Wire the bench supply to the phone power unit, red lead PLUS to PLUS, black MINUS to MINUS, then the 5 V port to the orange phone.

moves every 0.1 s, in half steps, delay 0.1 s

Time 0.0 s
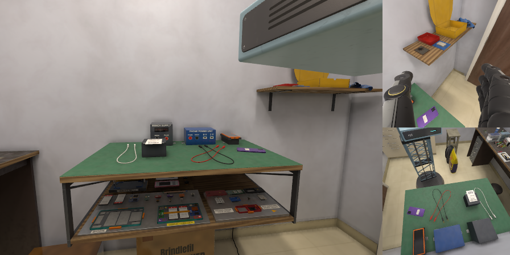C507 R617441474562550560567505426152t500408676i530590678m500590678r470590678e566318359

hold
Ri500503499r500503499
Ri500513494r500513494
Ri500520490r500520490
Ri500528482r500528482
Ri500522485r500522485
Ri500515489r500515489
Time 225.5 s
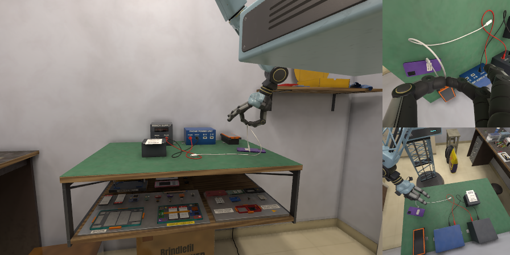C507 R568526480465588531409460512000t500488658i530595676m500506662r470599675e519385419

R436504562498468508500t500504498i500499501m500492495r500498501e510526519
R436504562498468510500r500497501e510526519
R434504561500468510500t500503499i500501500m500493496r500499501e510530521
R434504561500470508500t500503498i500504498r500502499
R441502557500472508500t500504498m500492495r500503499
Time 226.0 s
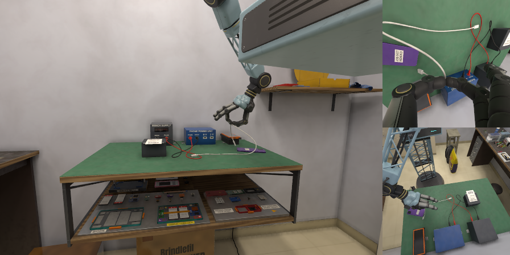C507 R551527497452586517413453487000t500487658i530595676m500507662r470597676e521392423

R453502545499478506500t500503498m500493495r500502499
R469502532499486504500t500504498i500502499m500492495
R482502519502492502500i500499500m500493495r500499500
R490500508502496502500t500503498i500501499m500493496r500501499
R495498503i500503499r500503498
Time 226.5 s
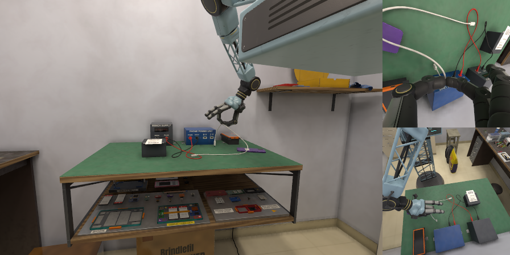C507 R543528504447584510417450476000t500487658i530598675m500507662r470598675e523397426

Ri500504498
Rr500503499
R500500500i500501499r500502499
R498498500500496500500
R495492497500490500500
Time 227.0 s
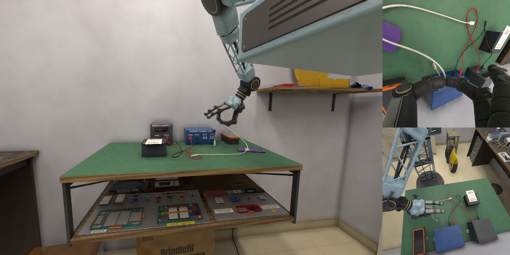C507 R543527504447584510417450476000t500487658i530601673m500506662r470602673e523397426

R488486491500482500500i500501500
R480482488500474500500
R477484485500468500500m500493495
R475490484500466500500t500504498i500498501m500492495r500498501
R475494484500464500500t500505497i500495502m500491494r500496502
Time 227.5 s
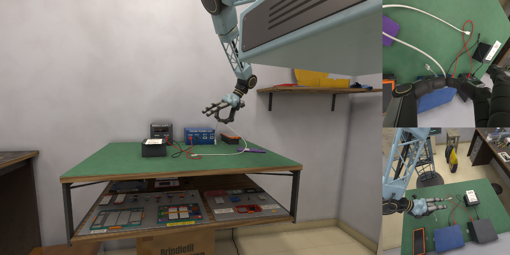C507 R538524501446584497425450456000t500487658i530603673m500506662r470602673e522396426

R475498484498464500500m500490494r500495503
R473498482498464500500t500506497i500495502m500489493r500495503e488518499
R475500482500466500500t500507496m500488492e486518499
R475498484500466500500i500497502r500497501
R475498484500464500500
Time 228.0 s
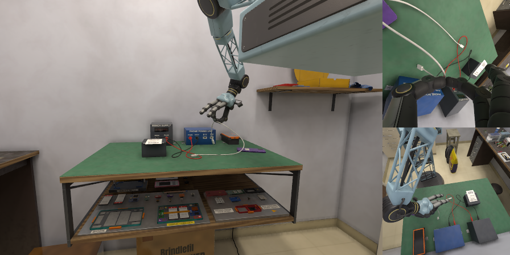C507 R531523496450584480442450435000t500488658i530596675m500506662r470596676e520400426

R473500484500464500500
R473500482500464500500
R477500485500468500500
R482500488498476500500
R487500493498484500500
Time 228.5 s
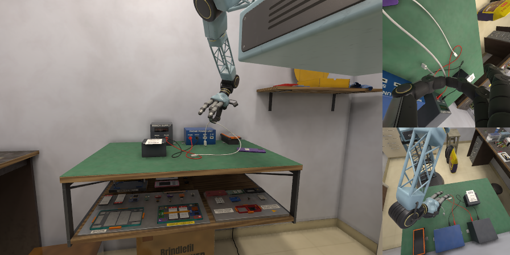C507 R525523492458584466464450421000t500488658i530595676m500506662r470595676e516403425

R491500494500490500500t500506497i500499500m500489493
R495498495500494500500t500504498m500492495r500499500
Rt500503499i500502499m500493496r500502499
R500500500t500503498i500505498r500505498
Ri500506497r500506497
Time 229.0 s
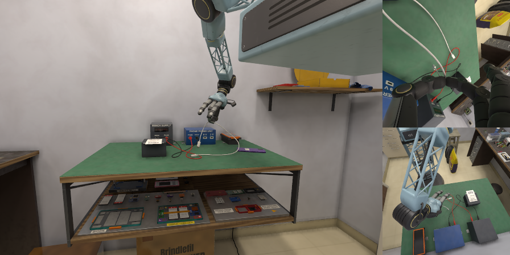C507 R524523491460584464468450420000t500487658i530595676m500506662r470595676e516403424

Ri500505497r500505498
Ri500504498r500504498
hold
hold
hold
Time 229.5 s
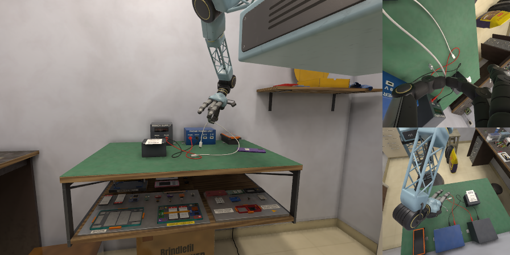C507 R524523491460584464468450420000t500487658i530602673m500506662r470602673e516403424

hold
hold
hold
hold
hold
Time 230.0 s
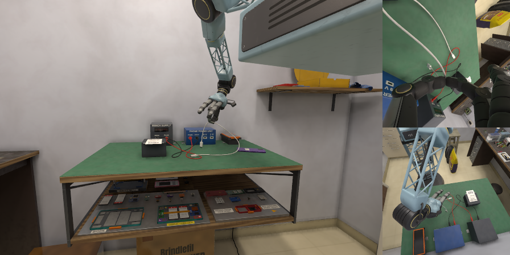C507 R524523491460584464468450420000t500487658i530602673m500506662r470602673e516403424

hold
hold
hold
hold
R502502502495504505500
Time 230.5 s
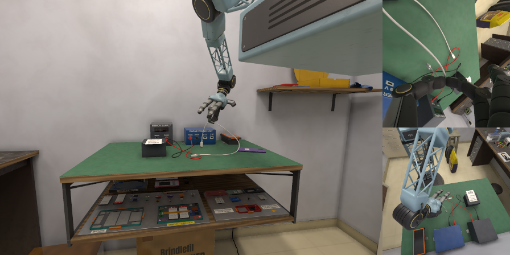C507 R524523491460584464468450420000t500487658i530602673m500506662r470602673e516403424

R505506505488512508500
R510512508479518510500m500493495
R512514509475524513500
R515518507474526517500t500504498i500498501m500492495r500498501
R520522504474526517500t500505497i500496502m500491494r500496502
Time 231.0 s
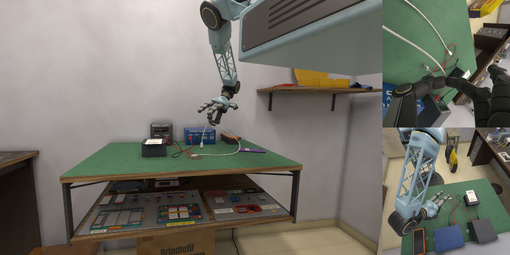C507 R526526493446573458461434436000t500487658i530602673m500506662r470602673e527411433

R527528500476522517500i500495503m500490494r500495503
R532534495478520516500t500506497i500495502m500489493r500495502
R535538489485516513500t500507496m500488492r500496502
R536538485490512510500t500506497i500497501m500490493
R536538485492508507500t500504498m500492495
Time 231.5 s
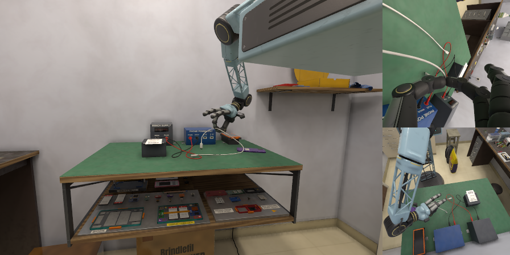C507 R532533491432559457461421453000t500488658i530596676m500506662r470596676e538419439

R536538485495506505500i500502499m500493496r500502499
R536536485495506503500i500504498r500504498
R537534481t500503498i500506497r500505497
R534532483500504500500r500505498
R534532485500504500500i500504498r500504498
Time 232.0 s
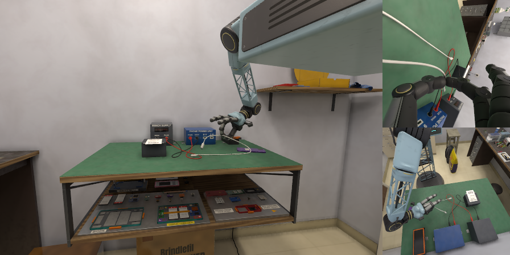C507 R542544487427555458461417459000t500487658i530600674m500506662r470600674e547427443

R534532485500504500500
R530530486500504500500
R522522490500504500500
R516514493
R511510496500502500500
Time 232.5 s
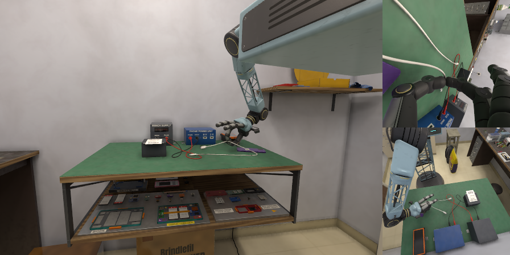C507 R549550484426554461460417460000t500487658i530602673m500506662r470602673e551431444

R507506497
R502502498
hold
hold
hold
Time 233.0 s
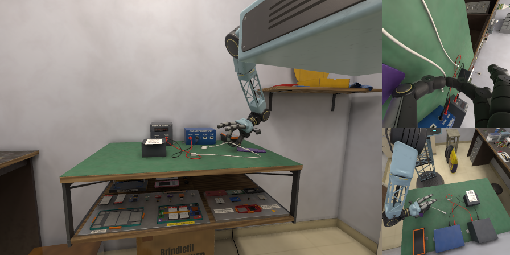C507 R550551483426554461460417461000t500487658i530602673m500506662r470602673e551432444

hold
R496502499496494501500
R492504498491488504500
R490506498489482506500e521536507
R488506497486478507500
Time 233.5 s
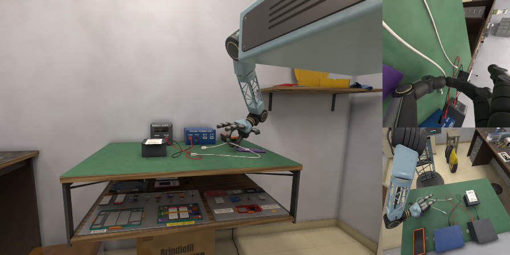C507 R549551483427551455464415462000t500487658i530602673m500506662r470602673e552435445

R490506498488480508500e538532506
R492504500491486504500t500504498m500493495e535522508
R496502501493492503500t500503498e528512504
hold
R498500500500498502500
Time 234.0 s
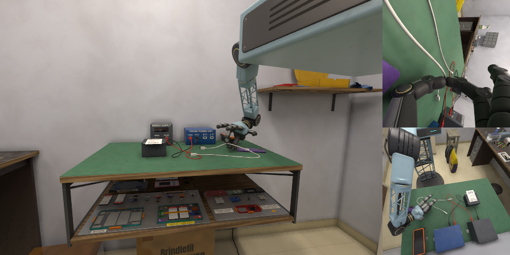C507 R547552483432544441472410465000t500487658i530602673m500506662r470602673e560442446

R500500500m500493496
hold
hold
R502500498507500495500e496478501
R504500499514498491500
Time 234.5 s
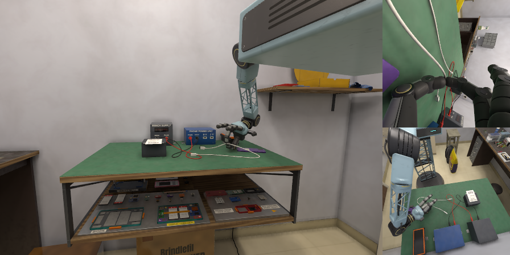C507 R547553482433545441472411464000t500487658i530602673m500506662r470602673e560441446

R506500499523498487500t500504498
R507504497530496484500i500499501r500499501
R507502497532496482500
R507502497533496480500i500497501m500492495r500497501
R509506498533494480500t500505497i500496502m500491494r500496502
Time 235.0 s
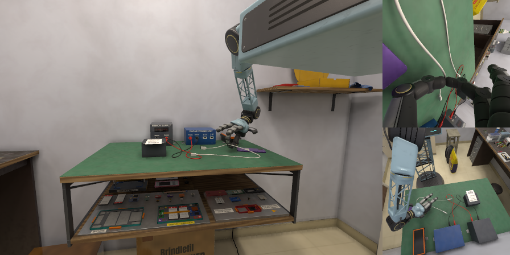C507 R549554482442567454463427442000t500487658i530601673m500506662r470601673e548426443

R509510498533494480500i500496502m500490493r500495502
R509512498533494480500t500506497i500496502m500489493
R507514497533494480500t500507496m500488492r500497501
R505516497533492480500r500498501
R507520497533492480500
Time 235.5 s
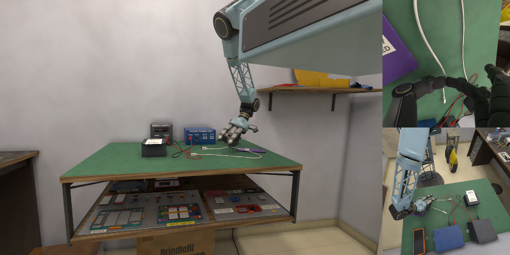C507 R552558482456586474457454422000t500487658i530596676m500506662r470596676e535413437

R507520497533492480500
R507520497530494482500
R505516497526494485500
R504512499519496490500i500499500
R502508498512498492500
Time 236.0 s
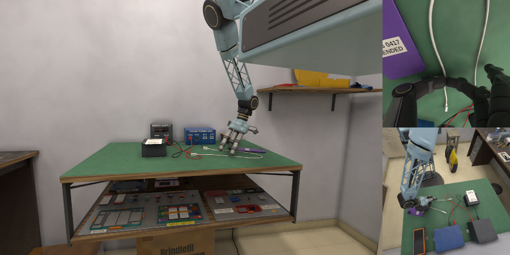C507 R553563482469595494457481412000t500487658i530595676m500506662r470595676e525408431

R502504498507500495500t500505497m500491494r500499500
Rt500503499i500501500m500493496r500501500
Ri500504499r500504498
Ri500505498r500506498
Ri500505498r500505498
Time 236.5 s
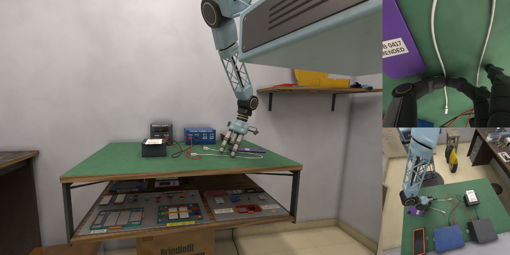C507 R554563482471596497457484411000t500487658i530598675m500506662r470598675e524407430

Ri500504498r500504498
Rt500503498i500504498m500494496r500502498
Rt500499499i500509495m500500497r500509495
Rt500493499i500516490m500510498r500516490
Rt500489500i500518488m500515499r500519487
Ri500514489m500514500r500514489
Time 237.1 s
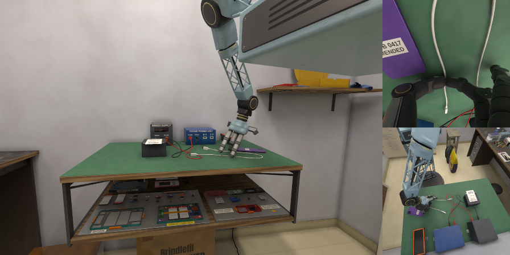C507 R554563482471596497457484411000t500486657i530609669m500508660r470609669e524407430

Ri500510492m500508500r500510492
hold
hold
hold
hold
hold
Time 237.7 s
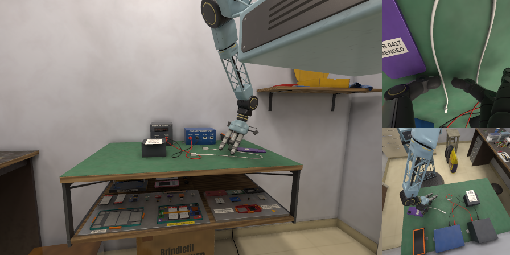C507 R554563482471596497457484411022t500476658i530625657m500521660r470625657e524407430

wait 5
R500488500
R498476500500498500500
R489464494502494500500
R475462484502488500500
R456466476503478503500
R439474469505470505500
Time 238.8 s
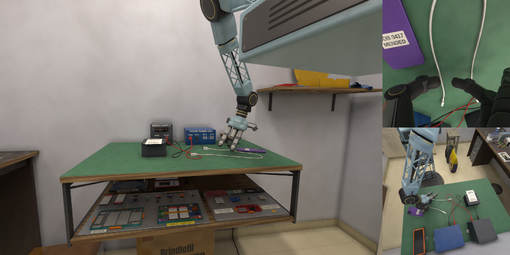C507 R550556480471596496463485408022t500476658i530625657m500521660r470625657e521399426

R428482464507466506500
R424486463507466504500e459478465
R420492462505466503500
R417496466503466503500
R418502470502468502500
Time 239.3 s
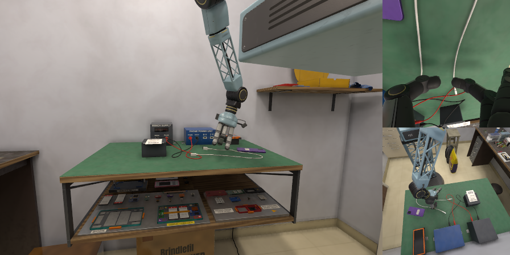C507 R531552471469595493492490401022t500476658i530625657m500521660r470625657e511394418

R422506473502472500500
R437506478502480500500
R456504486500486500500
R473502492500490500500
R482502496500494500500
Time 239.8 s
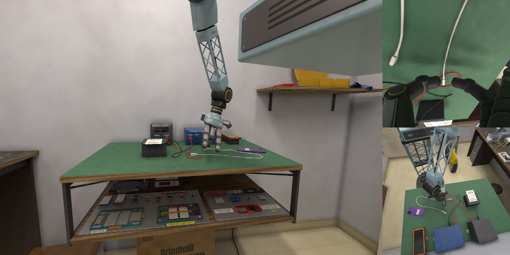C507 R515553466471595488511491401022t500476658i530625657m500521660r470625657e505394413

hold
hold
hold
hold
R500500498500508500500t500502500m500499500
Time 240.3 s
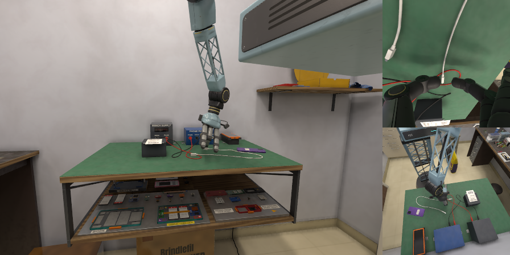C507 R513554465471595487514491401022t500476658i530625657m500521660r470625657e504394412

R502498498498518500500t500503499i500499501m500498499r500499500
R502496498498528498500t500505499i500497503m500494498r500497502
R502496500498536498500t500501500i500499500m500499500r500500499
R502496500498540498500t500502499i500499501m500496499r500499501
R504496499498540498500t500499501i500502498m500502502r500502499
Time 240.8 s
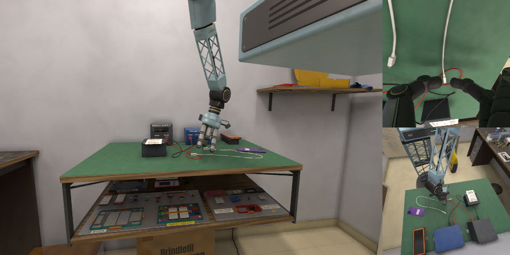C507 R513553465470595493492490401015t500480657i530622659m500518659r470623658e504392410

R504496501499540496500m500501501
R504496499497540495500r500501499
R502496500497540495500i500502498
R502498500498538498500
R502498498498538498500r500504497e485494483
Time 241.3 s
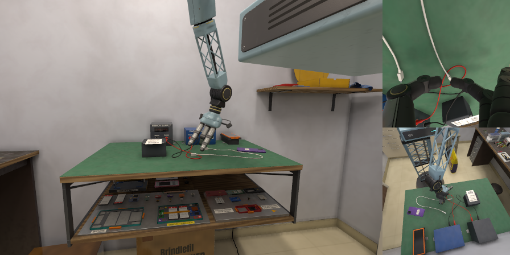C507 R514552465473596502456489411016t500479658i530622659m500519660r470622660e502389407

R504496499499540496500
R504496501499540496500r500504497
R502496500499540496500r500501499
R504496501497538497500
R502496500497538497500
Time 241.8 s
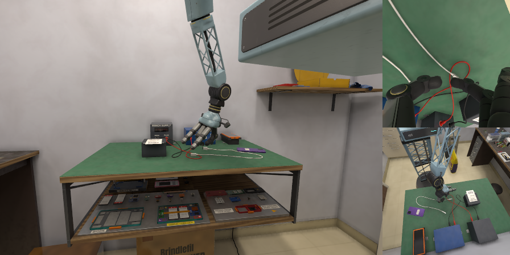C507 R515551466478597509427490432016t500479658i530623659m500519660r470625657e499387403

R504498501499540496500r500502498
R502498498499540496500
R502496498499538496500
R504496501498538498500
R504498501498540498500
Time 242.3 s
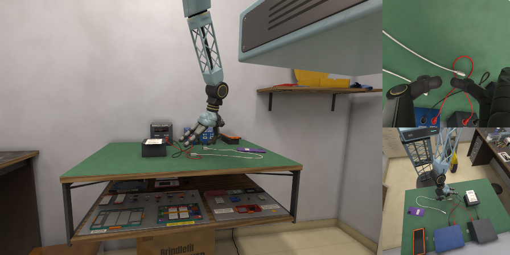C507 R516551466484598514409491459016t500479658i530623659m500519660r470623659e497385400

R502500500498540498500e488500487
R500500500498540498500
R502500500498540498500
R502502500498540500500
R504504501498538500500
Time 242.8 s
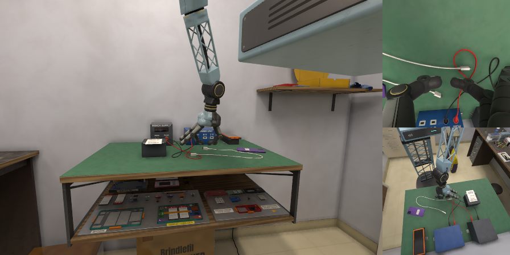C507 R517551466493598517400493498016t500479658i530623659m500519660r470623659e495385397

R502506500500538502500
R502504502500540502500e486510491
R502504500500540500500
R500506500500538500500
R502506500500540500500
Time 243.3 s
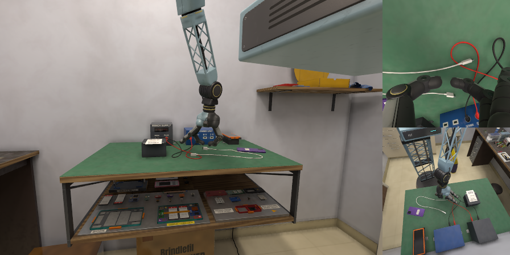C507 R517552466498598519406492533016t500479658i530623659m500519660r470623659e491387395

R503504503500540502500
R502504502500540502500
R500504500500540500500
R500506500500540500500
R502504500500538502500
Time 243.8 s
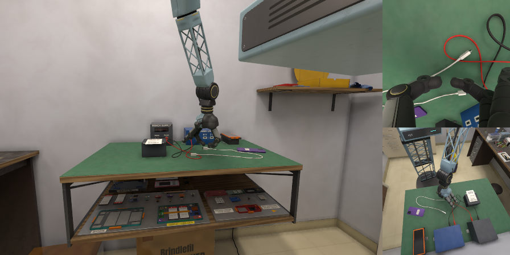C507 R518553467503598518422491562016t500479658i530623659m500519660r470623659e488390393

R504504501500538502500
R503504503500540500500
R500506500498540500500
R500506502500540502500
R502506500500540502500
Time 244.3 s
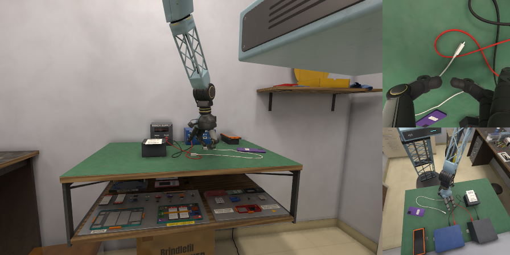C507 R518554467509598515452491587016t500479658i530623659m500519660r470623659e481399387

R503504503500540500500
R502506500500540500500
R500510500500538502500
R504518501500538502500
R503526503500536500500
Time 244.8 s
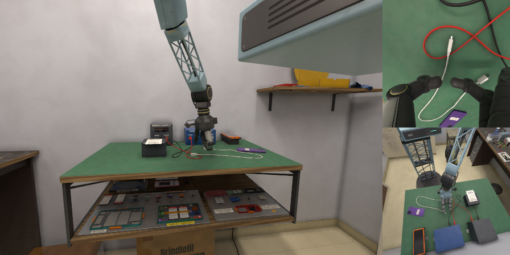C507 R519556467513599511486491599016t500479658i530623659m500519660r470623659e476407385

R500534500500522500500
R498534500500510500500
R500526500
R500518500
R500510498
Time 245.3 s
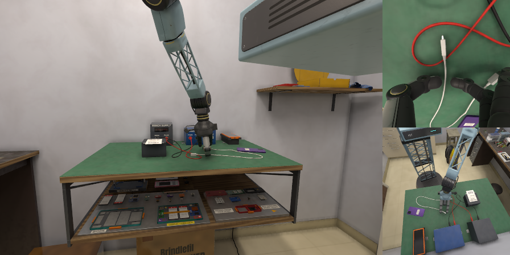C507 R519564467515599509501491600016t500479658i530623659m500519660r470623659e475415386

R502506500
hold
Rt500499501
R502504500
hold
Rt500500501i500502498m500498500r500502498
Rt500504501m500495500
hold
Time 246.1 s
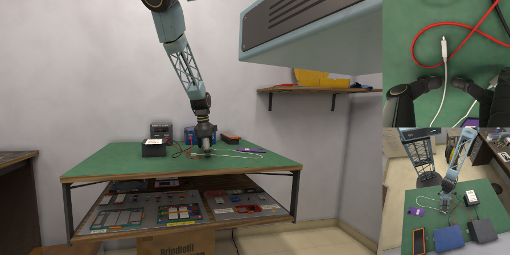C507 R519565467514599509500491600015t500479657i530622659m500518660r470623659e475415386

Rm500495500r500502498
Rt500503501m500495500
Rt500503501m500495500
Rt500503501m500495500
Rt500503501m500495500
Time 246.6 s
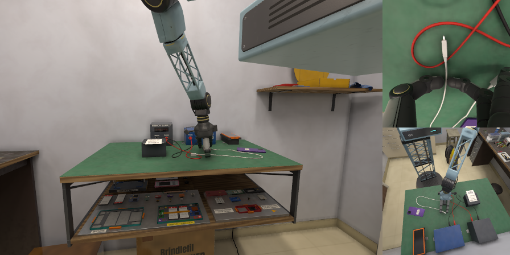C507 R519565467514599509500491600004t500484657i530622660m500511660r470622660e475415386

Rt500504501m500495500
Rm500495500
Rt500504500m500495499
Rt500500499m500498499
Rt500502498i500502498m500494496r500502498
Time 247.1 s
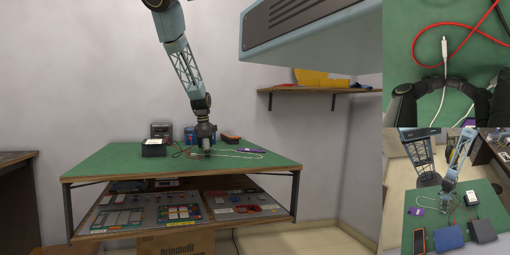C507 R519565467514599509500491600000t500487658i530622660m500507661r470622660e475415386

Rt500505497i500498502m500491494r500498502
Rt500507497i500494505m500489493r500494505
Ri500492506r500492507
Rt500506497i500491507r500491507
Ri500493505r500493505
Ri500493505r500495503
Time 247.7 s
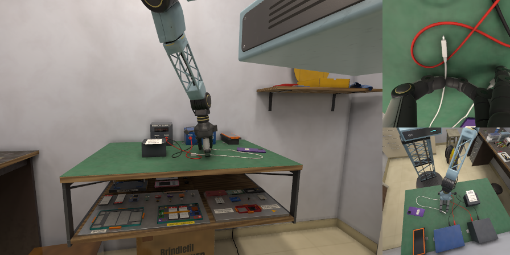C507 R519565467514599509500491600000t500487657i530613667m500507661r470612667e475415386

Ri500496503r500497502
Ri500496503r500496502
Ri500497502r500495503
hold
Rr500495503
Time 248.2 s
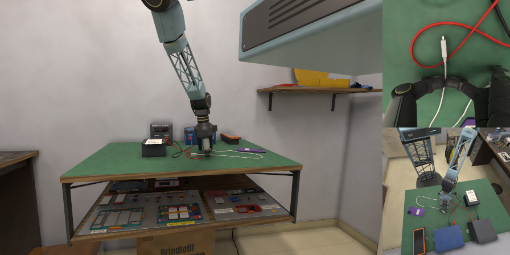C507 R519565467514599509500490600000t500487657i530610669m500507661r470606671e475415386

R502502500
R502494500r500496502
R502484500
R500474498r500497501
R500470498i500498501m500489494r500497501
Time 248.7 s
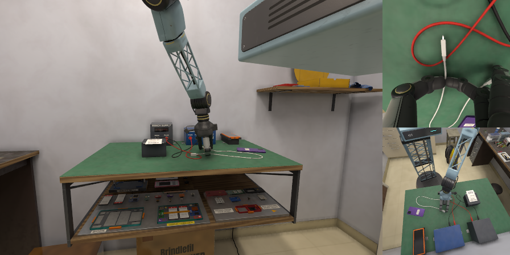C507 R519563467514599509500491600000t500487657i530609670m500507661r470601674e475414386

R500472500t500504498m500492496r500496501
R500480502t500503499m500494497
Ri500499500r500501499
R500498500r500504498
hold
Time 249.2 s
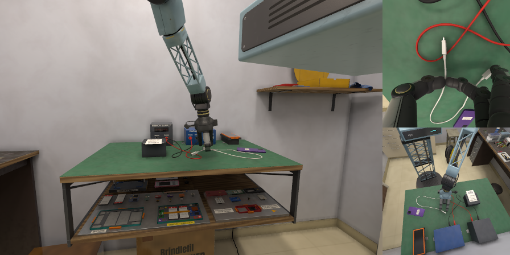C507 R519558467514599509500491600000t500487658i530605671m500507661r470598674e475410384

Ri500498501r500504499
R503496497500498502500i500497501
R513482486498492502500r500501499
R526466475497484503500
R539452461497474503500
R549452453497468505500t500504498i500498501m500493496r500499500
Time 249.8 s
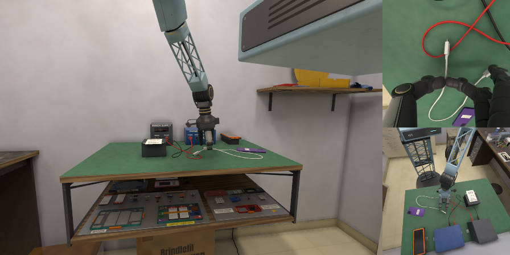C507 R523553464512599509492492599000t500487658i530602672m500507661r470601673e478400384

R552464448497464505500i500496502m500492495r500497502
R552480448497462505500t500505497i500495503m500491494r500495503
R548492449495462505500i500495503m500490494r500495503
R547500451495462505500t500506497i500496502m500489493
R547502451497460505500
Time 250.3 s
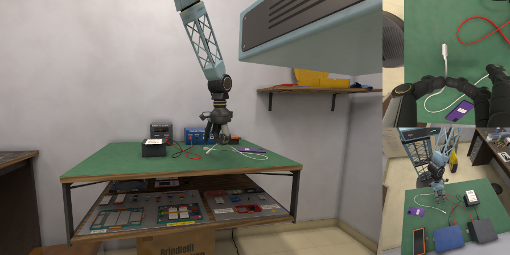C507 R534546451505599509464493593000t500487658i530598675m500507661r470597675e488385389

R547504451497460505500i500498501r500498501
R547504453495460505500
R547506453495462503500
R547508455498462502500
R547510455498460502500e497526514
